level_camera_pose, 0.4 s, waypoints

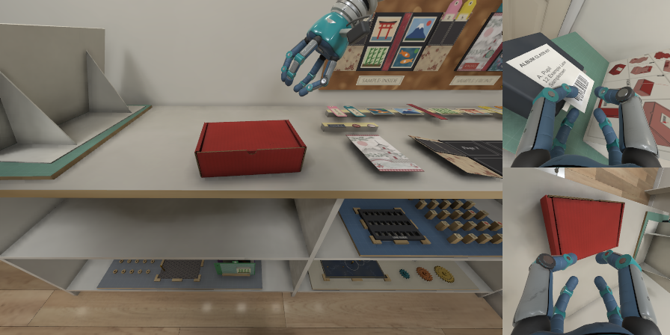R 97 83 411, -57 82 -4, -63 -40 66, 40, tips 0 -27 123, 27 0 123, 0 27 123, -27 0 123. L -733 158 348, -9 37 93, 9 -92 38, 37, tips 0 25 123, 25 0 123, 0 -25 123, -25 0 123. Base. Head 0 38. Camera 1056, 0 62 79, 100 0 0
R524521353443582496437460566040t500500500i500500500m500500500r500500500 L317540337491537593509408538037t500500500i500500500m500500500r500500500 B500500500 E500500

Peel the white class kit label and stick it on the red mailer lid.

R524521353443582495437460566041i501500500 L317540337491537592509408538021t500491500i492500500m500508500r508500500
